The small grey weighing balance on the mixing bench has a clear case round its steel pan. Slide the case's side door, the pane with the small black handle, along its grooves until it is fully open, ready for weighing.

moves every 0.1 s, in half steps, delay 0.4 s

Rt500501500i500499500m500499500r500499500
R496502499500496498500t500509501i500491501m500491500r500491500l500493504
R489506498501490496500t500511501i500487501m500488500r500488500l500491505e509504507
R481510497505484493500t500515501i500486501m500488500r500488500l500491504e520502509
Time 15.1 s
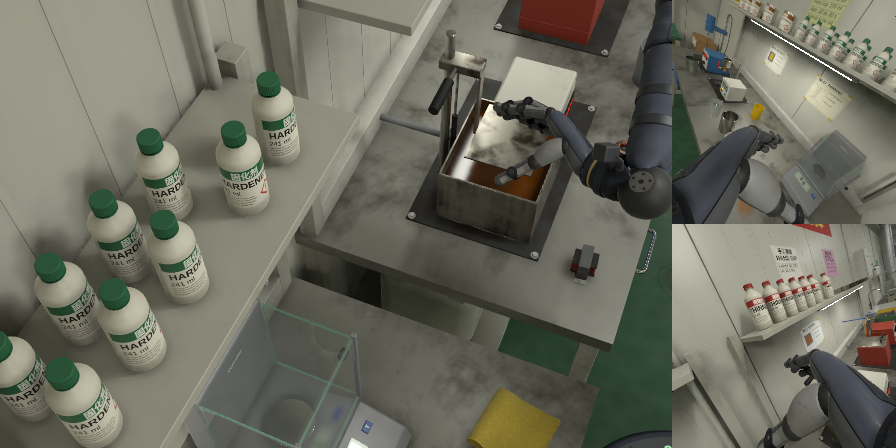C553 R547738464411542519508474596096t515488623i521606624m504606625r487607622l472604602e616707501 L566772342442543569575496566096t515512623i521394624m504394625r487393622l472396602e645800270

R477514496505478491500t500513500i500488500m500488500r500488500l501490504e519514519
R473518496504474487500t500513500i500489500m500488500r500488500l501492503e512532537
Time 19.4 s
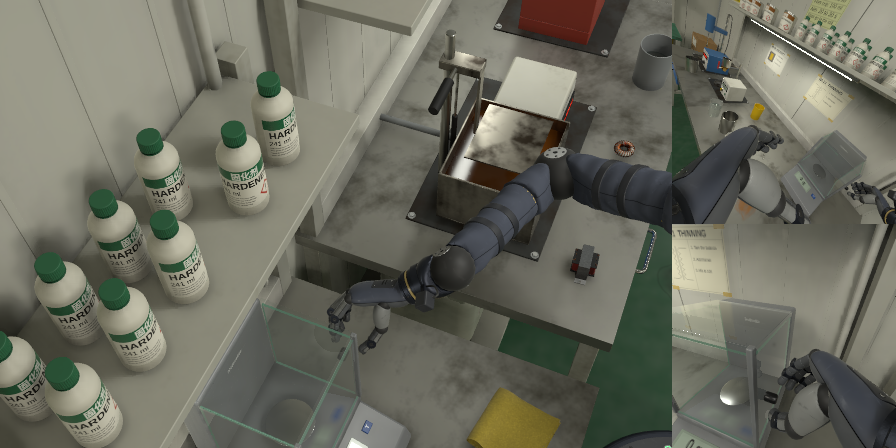C553 R486823428461581455411480540031t515523624i521569625m504569625r488570622l472569609e582802498 L566772342442543569575495566096t515512623i521394624m504394625r487393622l472396602e645800270

Rt500504500i500495500m500495500r500495500l500496500
R500500500t500504500i500495500m500495500r500494500l500496500
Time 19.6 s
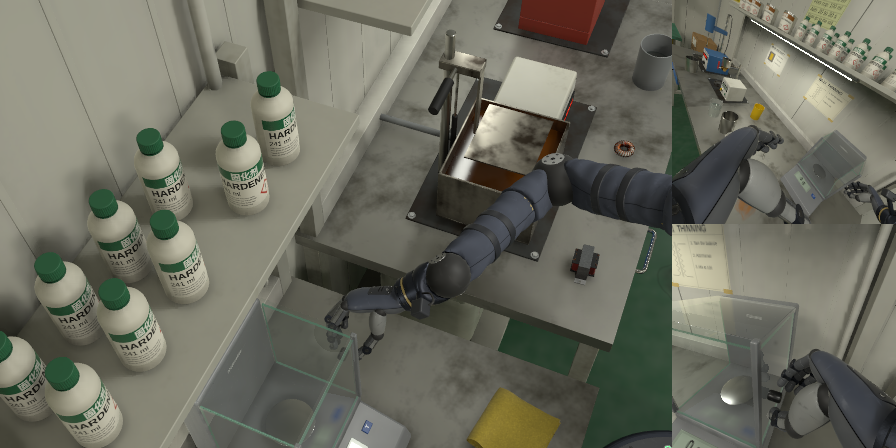C553 R485826427461581455411480541027t515524624i521566625m504566625r488567622l472566609e582803497 L566772342442543569575496566096t515512623i521394624m504394625r487393622l472396602e645800270

R496500503t500504500i500499500m500495500r500494500l500496500
R491500506t500504500m500495500r500494500l500496500
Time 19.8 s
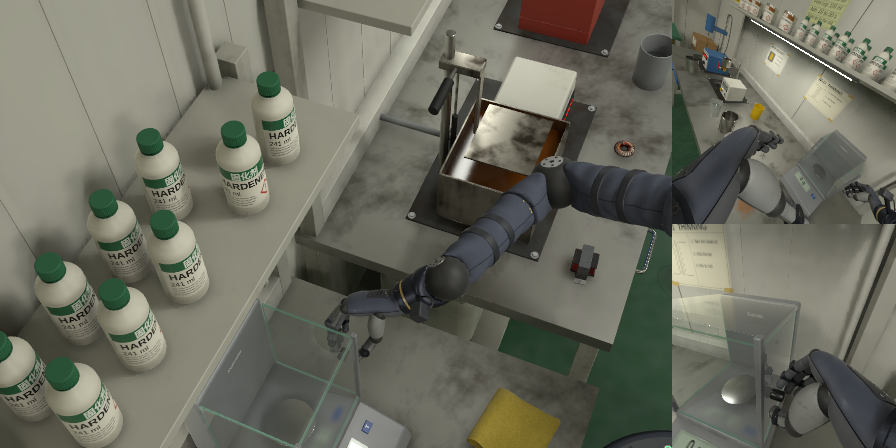C553 R484826427461581455411480541021t515526624i521563625m504563625r488564622l472563609e581803496 L566772342442543569575495566096t515512623i521394624m504394625r487393622l472396602e645800270

R477500510t499500500m500495500r500494500l500496500
R464500516t500502500i500498500m500499500l500496500
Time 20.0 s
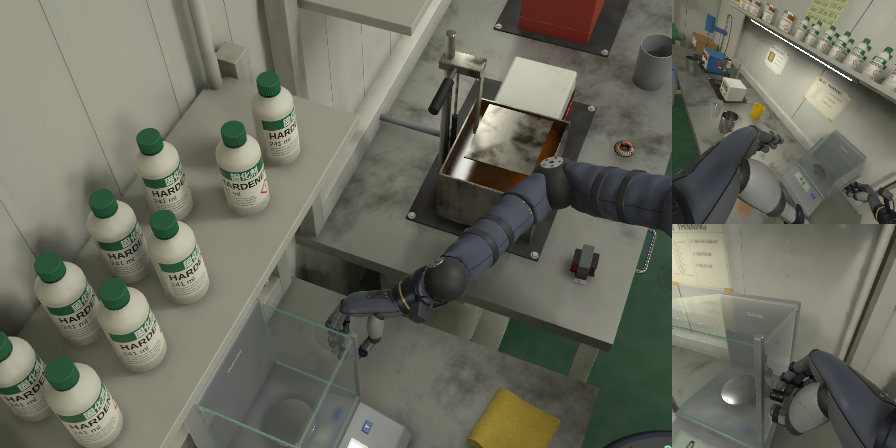C553 R484826427461581455411479541017t515529624i521561626m504560625r488561622l472561609e581803496 L566772342442543569575496566096t515512623i521394624m504394625r487393622l472396602e645800270

R455500521t500508498i500494499m500499499
R447502525t501516495i500491497m500498498
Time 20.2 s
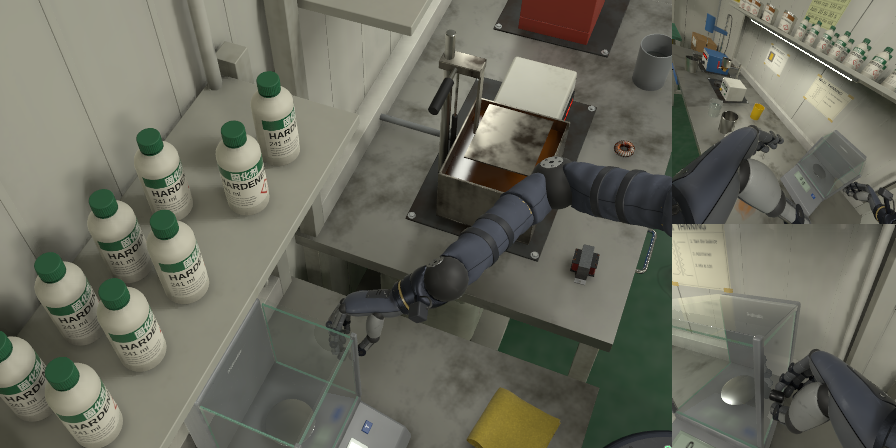C553 R484826427461580455411480541013t515530624i521560626m504557625r488557622l472558609e581803496 L566772342442543569575496566096t515512623i521394624m504394625r487393622l472396602e645800270

R445500525t502518494i499491496m500496497
R447500525t501514496i499492497m500496498
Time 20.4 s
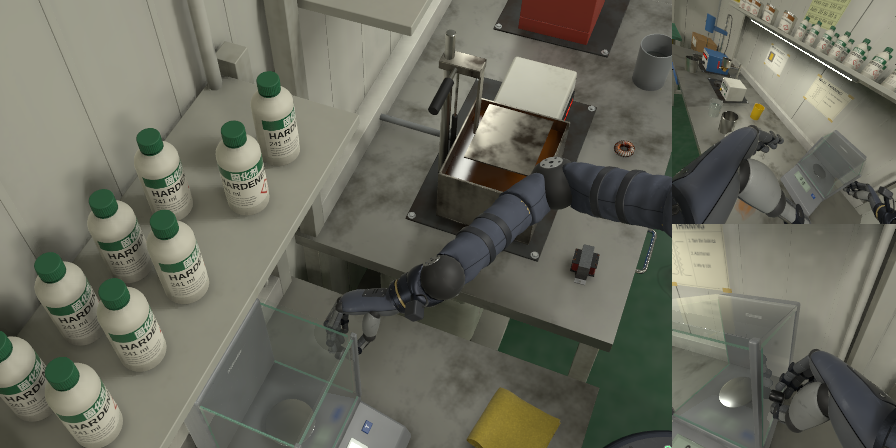C553 R481826428461581455411479541013t515530625i521560626m504555626r488554622l472556609e580803495 L566772342442543569575496566096t515512623i521394624m504394625r487393622l472396602e645800270

R453498522t501510497i499493497m500497498
R460498518
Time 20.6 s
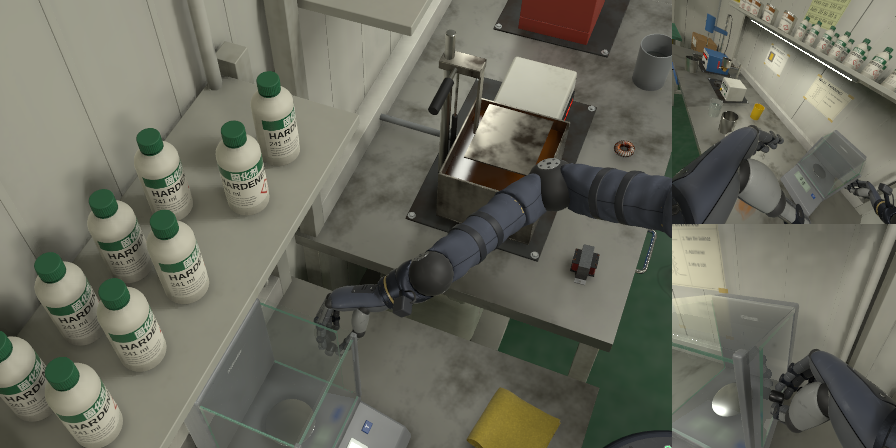C553 R475826431461581455411480541011t515531624i521558626m504556626r488552622l472554609e578802493 L566772342442543569575496566096t515512623i521394624m504394625r487393622l472396602e645800270

R470498515m501497499
R478498512
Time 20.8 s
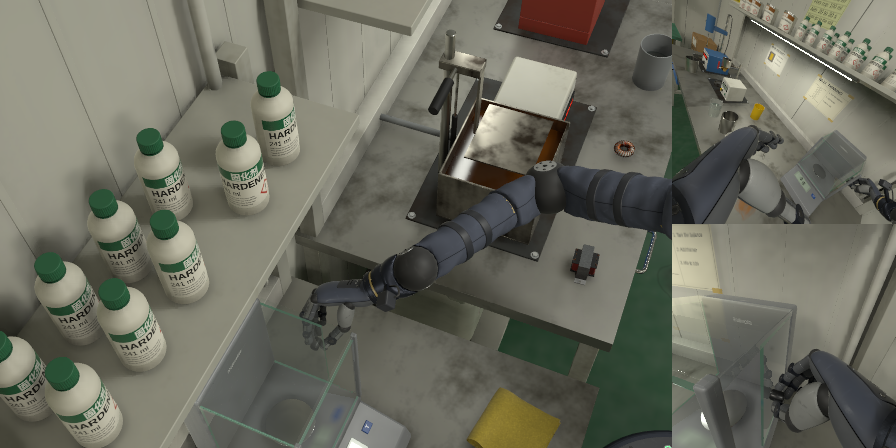C553 R469827434461581455411480540009t515533624i521559625m504556625r488552622l472554609e576801491 L566772342442543569575496566096t515512623i521394624m504394625r487393622l472396602e645800270

R483498509
R489498506
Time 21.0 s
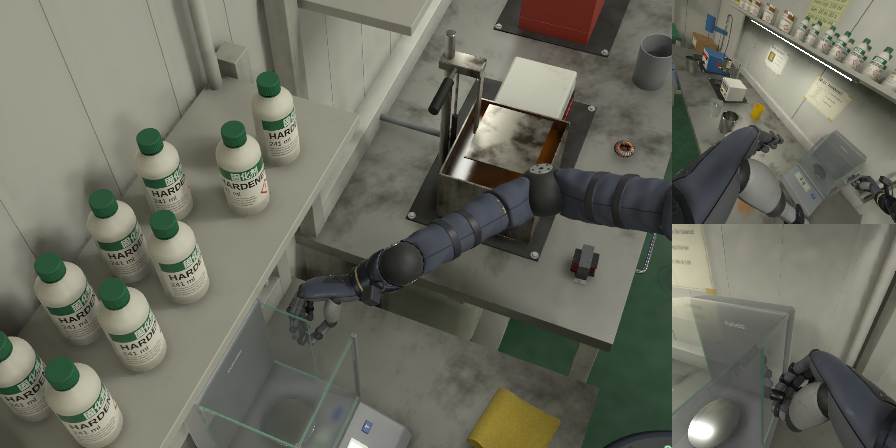C553 R464826436461581455411480540010t515533624i521559625m504556625r488552622l472554609e574801489 L566772342442543569575495566096t515512623i521394624m504394625r487393622l472396602e645800270

hold
Rt501512496i500493498
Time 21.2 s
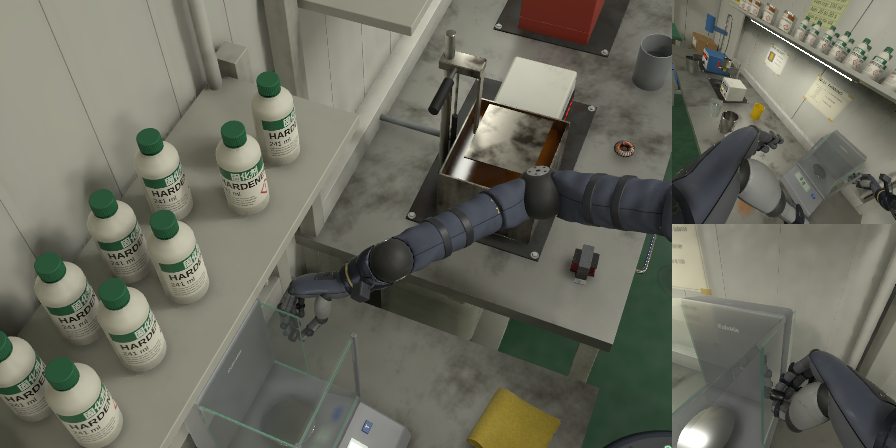C553 R461826437461581455411480541010t515533624i521559625m504556625r488552622l472554609e572800488 L566772342442543569575495566096t515512623i521394624m504394625r487393622l472396602e645800270

Rt501514496
Rt502516495i500492498m500497498
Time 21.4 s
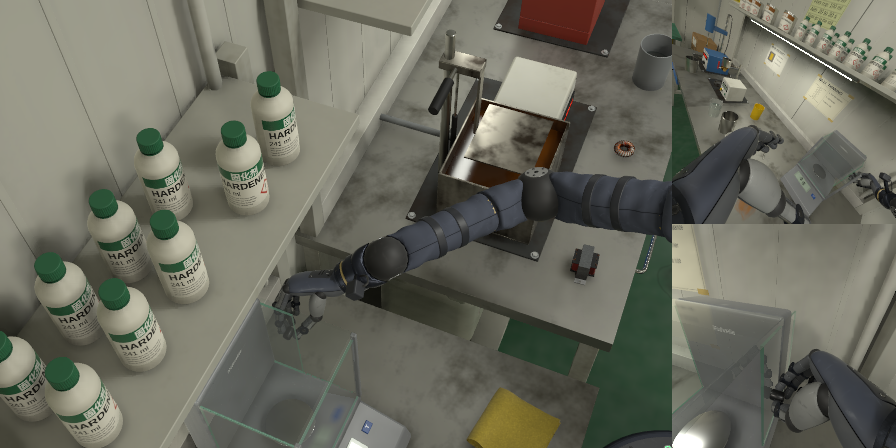C553 R459826438461581455411480541010t515532624i521558625m504556625r488552622l472554609e572800487 L566772342442543569575496566096t515512623i521394624m504394625r487393622l472396602e645800270

Rt501513496i500494498
R502496502t500504499i500498499m500499500
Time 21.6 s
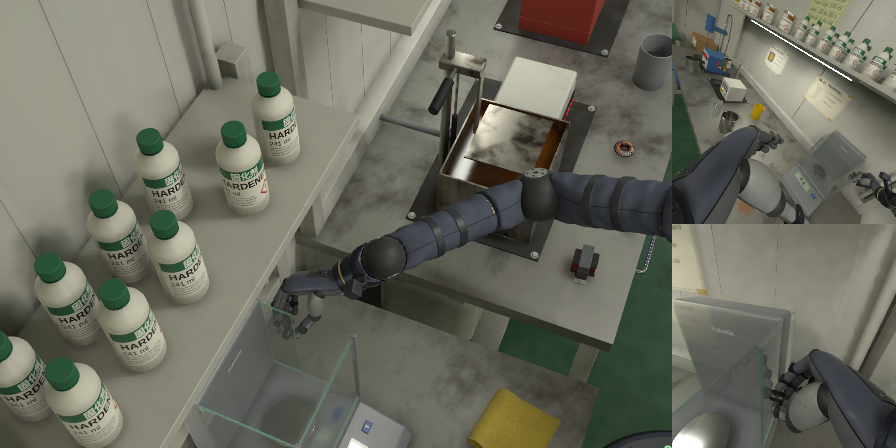C553 R459826438461581455411480541010t515532624i521558625m504555625r488552622l472554609e572800487 L566772342442543569575496566096t515512623i521394624m504394625r487393622l472396602e645800270

R505492503t500499500i500501500m500501500r500501500l500501500
R512480510500502502500t500497500i499502500m500502500r500503500l500503500
R521468517498504502500t500497500i500503500m500503500r500504500l500504500
R534458523498504502500t500496500i500505500m500505500r500506500l500506500
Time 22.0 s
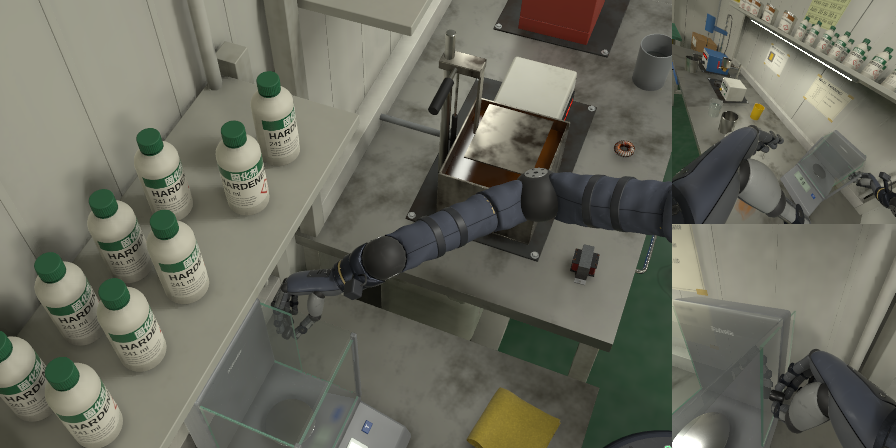C553 R459826438461581455411480541010t515532624i521558625m504556625r488552622l472554609e572800487 L566772342442543569575495566096t515512623i521394624m504394625r487393622l472396602e645800270

R545448525498504502500t500488500i500513500m500515500r500517500l499515501
R557444527498506502500t500481500i500520500m500517500r500522500l499522501
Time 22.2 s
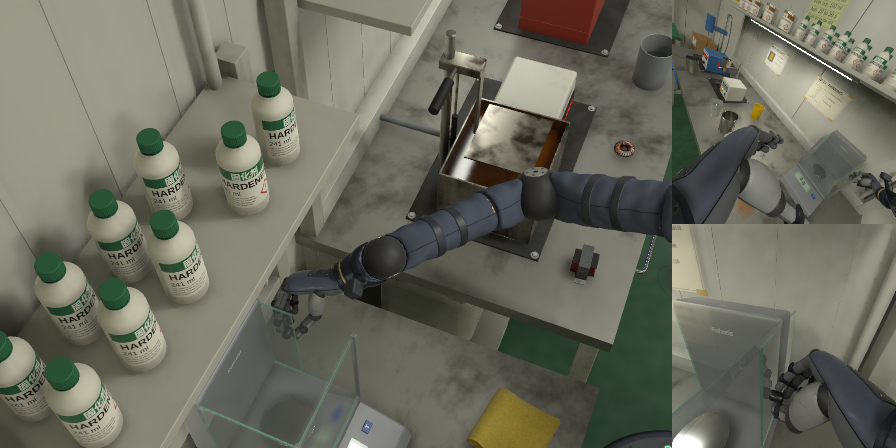C553 R460825439460580456411479541013t515530624i521559625m504557625r488553622l472555609e573799489 L566772342442543569575495566096t515512623i521394624m504394625r487393622l472396602e645800270

R569444525498508502500t500475500i500526500m500528500r500527500l500529499
R572450521498508502500t500473500i500527500m500529500r500528500l500525497
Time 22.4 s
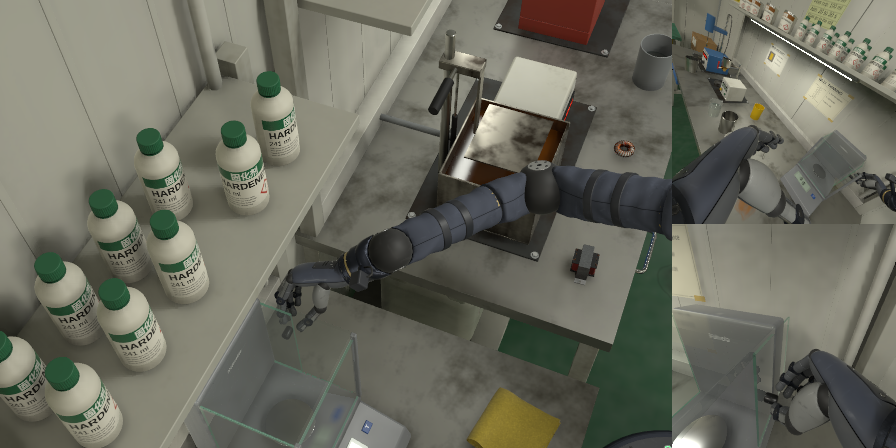C553 R463820442459580456412478543017t515528624i521562625m504559625r488556622l472558609e575798493 L566772342442543569575496566096t515512623i521394624m504394625r487393622l472396602e645800270

R567460516498506502500t500479500i500525499m500526501r500527501l500523494
R556472511t500486498m500518499r500521499l501515494
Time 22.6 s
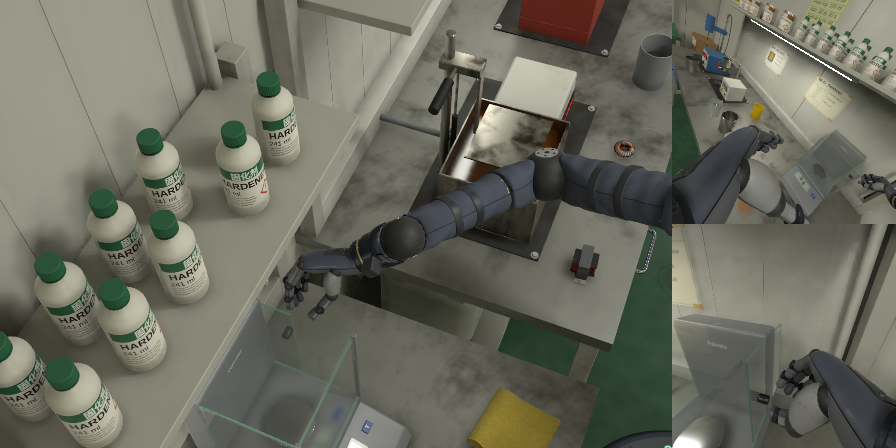C553 R469814445457579456414478545037t515519624i521572625m504570625r488569622l471570610e579795499 L566772342442543569575495566096t515512623i521394624m504394625r487393622l472396602e645800270

R542482508500502500500r500511499l501510495
R523490502m500504499
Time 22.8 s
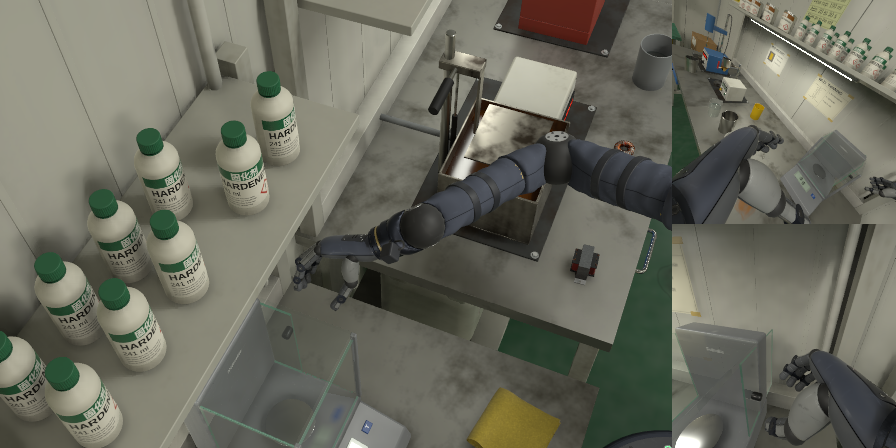C553 R477808447454578457416477548072t515502625i521590626m504588626r487586622l471589609e583791505 L566772342442543569575495566096t515512623i521394624m504394625r487393622l472396602e645800270

Ri500501500
Rt500499500
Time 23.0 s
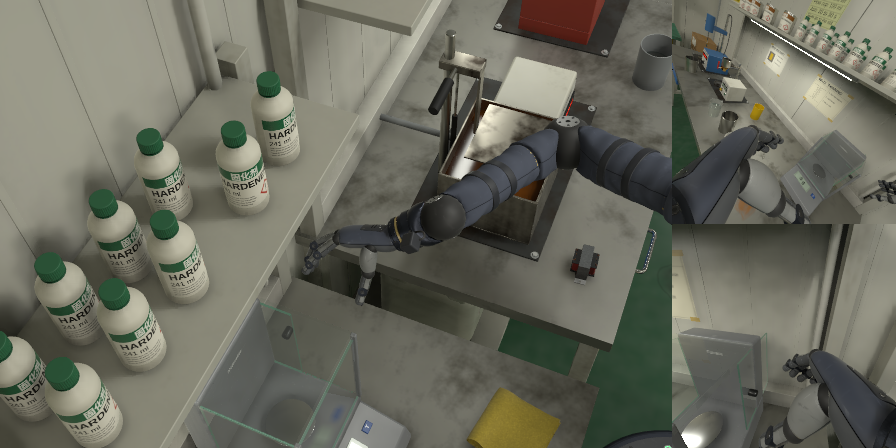C553 R484804449453577458416476549096t515491624i521604625m504602626r487603623l471600604e587787510 L566772342442543569575496566096t515512623i521394624m504394625r487393622l472396602e645800270

hold
hold
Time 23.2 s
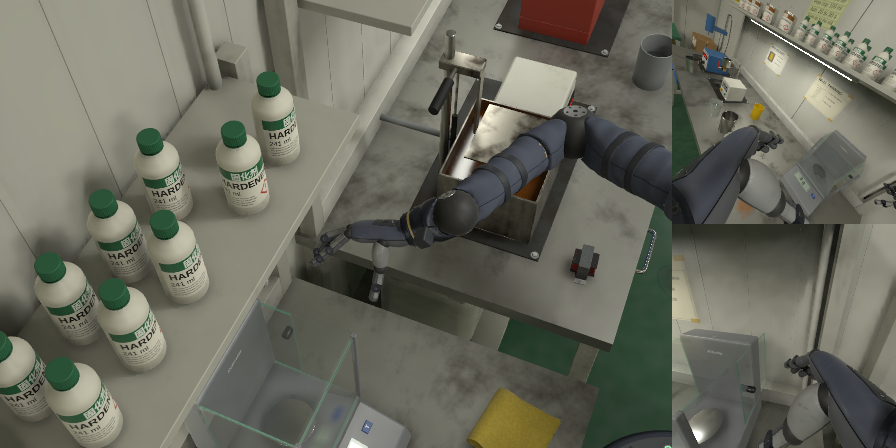C553 R486803449452577458417476550096t515489623i521605625m504606625r487606622l472604602e589786511 L566772342442543569575496566096t515512623i521394624m504394625r487393622l472396602e645800270

hold
hold
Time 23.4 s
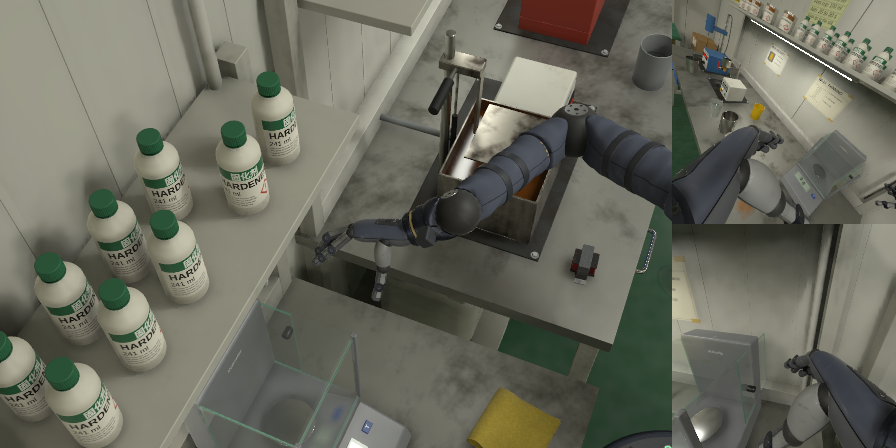C553 R486803449453577458417476550096t515488623i521605624m504606625r487607622l472605602e589786511 L566772342442543569575495566096t515512623i521394624m504394625r487393622l472396602e645800270

hold
hold
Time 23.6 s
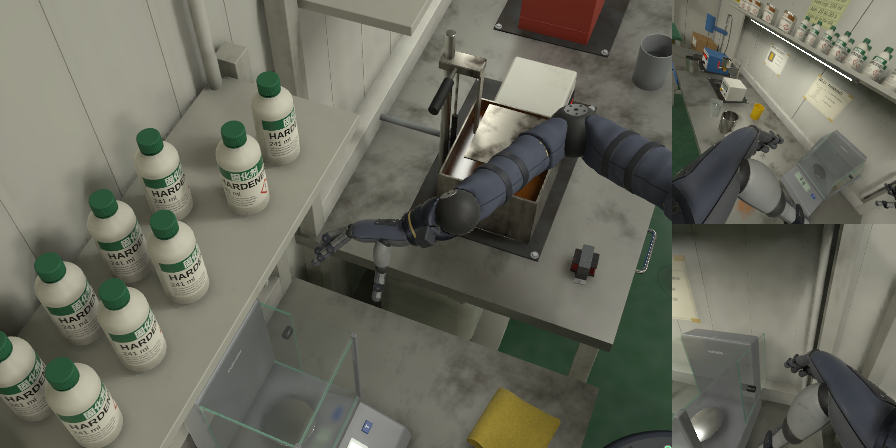C553 R486803449453577458417476550096t515488623i521606624m504606625r487607622l472605602e589786511 L566772342442543569575496566096t515512623i521394624m504394625r487393622l472396602e645800270

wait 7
R500500502
hold
R500500500
hold
hold
hold
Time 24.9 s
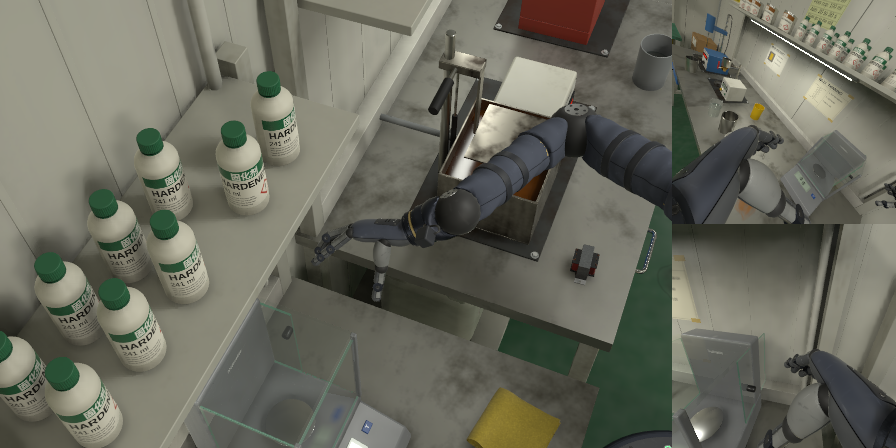C553 R486803449453577458417476550096t515488623i521606624m504606625r487607622l472605602e589785511 L566772342442543569575496566096t515512623i521394624m504394625r487393622l472396602e645800270

hold
hold
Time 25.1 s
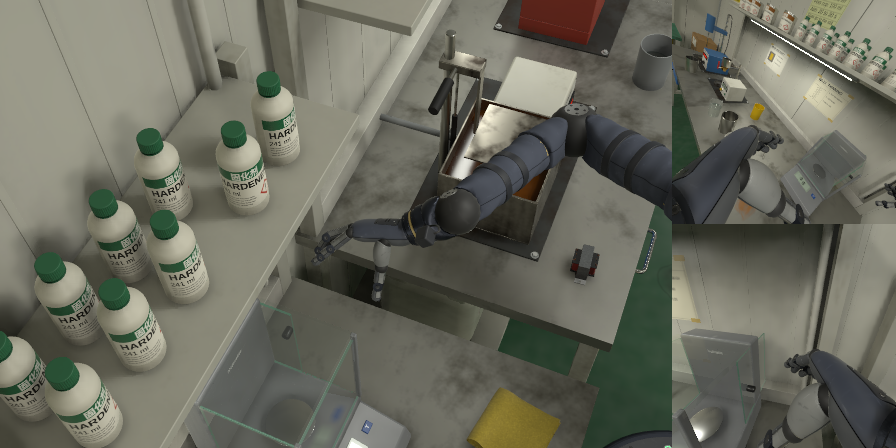C553 R486803449453577458417476550096t515488623i521606624m504606625r487607622l472605602e589785511 L566772342442543569575496566096t515512623i521394624m504394625r487393622l472396602e645800270

done
